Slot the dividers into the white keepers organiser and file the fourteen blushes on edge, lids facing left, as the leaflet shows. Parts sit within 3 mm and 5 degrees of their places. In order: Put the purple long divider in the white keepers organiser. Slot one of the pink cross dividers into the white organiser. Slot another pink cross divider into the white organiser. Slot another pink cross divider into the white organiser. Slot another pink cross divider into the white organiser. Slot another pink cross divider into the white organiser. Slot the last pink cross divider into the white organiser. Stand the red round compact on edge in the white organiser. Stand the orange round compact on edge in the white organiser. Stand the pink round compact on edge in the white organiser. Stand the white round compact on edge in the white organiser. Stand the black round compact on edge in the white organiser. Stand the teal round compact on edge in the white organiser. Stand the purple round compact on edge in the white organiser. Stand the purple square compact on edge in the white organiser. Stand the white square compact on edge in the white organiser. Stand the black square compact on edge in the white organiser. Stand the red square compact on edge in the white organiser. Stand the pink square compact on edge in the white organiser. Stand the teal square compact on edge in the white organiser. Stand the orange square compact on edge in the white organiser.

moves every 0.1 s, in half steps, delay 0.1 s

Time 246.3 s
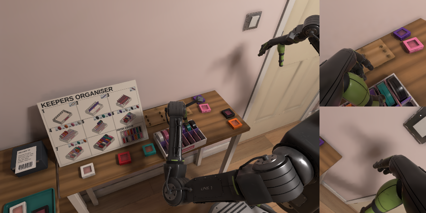C543 R632635480500600499445501583096t515488623i521606624m504606625r487607622l472604602e705634448 L527686430533594511526502403039t515490624i515416626m507457574r490460566l479461559e515678333

L526498536511526524500
L526500534511524524500t500502500i500498500
L526500534511524524500
L526500536513526524500t500502500i500498500
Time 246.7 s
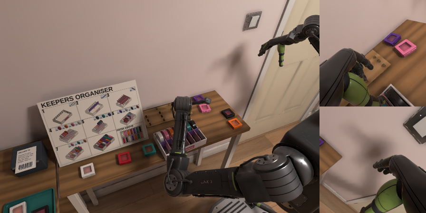C543 R632635480500600499445501583096t515488623i521606624m504606625r487607622l472604602e705634448 L533686439518598513505513401042t515492624i515414626m507457574r490460566l479461559e516677340

L526500534511526524500
L526500534511524524500t500502500i500498500
L526502534511524524500
L526502534511526524500
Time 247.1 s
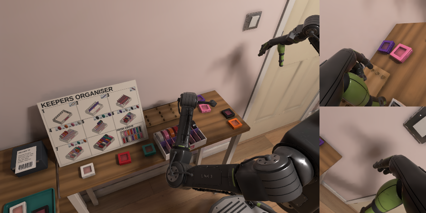C543 R632635480500600499445501583096t515488623i521606624m504606625r487607622l472604602e705634448 L538687447503598519483519403045t515494624i515412626m507457574r490460566l479461559e517676346

L524504533511526524500
L524504533511526524500
L524506533511526524500
L524506533511524524500
